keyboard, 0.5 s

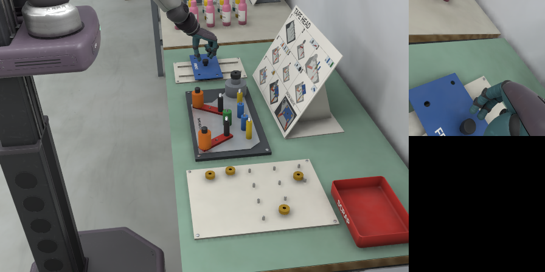R -26 794 1668, 0 100 -1, 83 0 55, 33, tips 15 23 124, 24 70 125, 6 70 125, -10 40 66, -21 39 59. Base. Camera 845, -2 57 82, 100 3 0

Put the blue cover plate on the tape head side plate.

> f11 x18 thumb 1 5 -1 index -1 -6 -1 middle 0 -6 -1
